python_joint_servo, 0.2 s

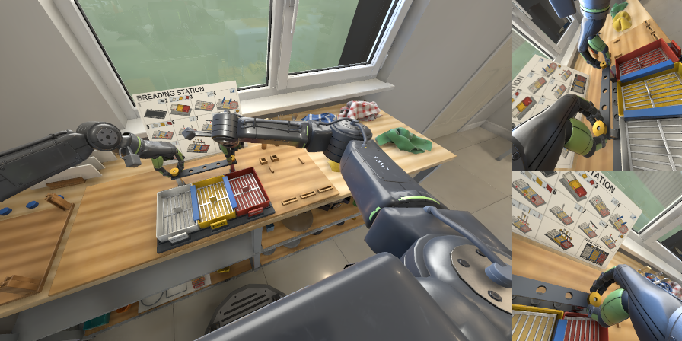R joints 78 27 -81 98 43 -92 85, 557 -98 929, 0 1 -100, 95 -32 0, 21, tips 15 28 124, 24 64 126, 6 65 125, -10 43 56, -22 42 51. L joints 92 37 -99 83 105 -48 -23, 559 101 930, 0 1 -100, -46 89 1, 22, tips 16 -28 124, 24 -65 126, 6 -65 125, -10 -43 56, -22 -42 51. Torso joints 403. Base. Camera 98 -27 1370, 62 -23 -75, -35 -94 0
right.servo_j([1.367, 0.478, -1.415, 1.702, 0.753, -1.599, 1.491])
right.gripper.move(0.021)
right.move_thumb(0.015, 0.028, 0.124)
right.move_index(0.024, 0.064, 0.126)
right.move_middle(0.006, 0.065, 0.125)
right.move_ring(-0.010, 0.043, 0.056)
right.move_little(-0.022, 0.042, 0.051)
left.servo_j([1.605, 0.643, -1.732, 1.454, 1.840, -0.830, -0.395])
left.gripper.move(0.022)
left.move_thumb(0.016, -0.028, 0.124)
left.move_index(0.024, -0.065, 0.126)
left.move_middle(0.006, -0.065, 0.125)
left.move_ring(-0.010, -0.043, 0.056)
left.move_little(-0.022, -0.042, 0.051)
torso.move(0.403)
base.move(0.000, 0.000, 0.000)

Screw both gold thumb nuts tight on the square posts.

right.servo_j([1.362, 0.349, -1.400, 1.572, 0.739, -1.831, 1.781])
right.gripper.move(0.006)
right.move_thumb(0.017, 0.040, 0.121)
right.move_index(0.023, 0.058, 0.124)
right.move_middle(0.006, 0.058, 0.122)
right.move_ring(-0.011, 0.042, 0.056)
right.move_little(-0.021, 0.041, 0.051)
left.servo_j([1.455, 0.556, -1.475, 1.227, 1.956, -1.148, -0.925])
left.gripper.move(0.007)
left.move_thumb(0.015, -0.039, 0.121)
left.move_index(0.023, -0.059, 0.123)
left.move_middle(0.006, -0.060, 0.123)
left.move_ring(-0.010, -0.043, 0.055)
left.move_little(-0.021, -0.042, 0.052)
